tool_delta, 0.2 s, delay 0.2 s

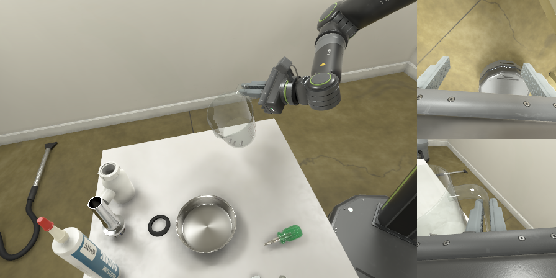R 63 429 583, -76 31 57, 44 -40 80, 9. L 503 532 -241, 0 100 0, -82 0 58, 110. Camera 640, -7 73 68, 100 9 0

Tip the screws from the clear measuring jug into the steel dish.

R541450495503508468491 L500500500500500500500
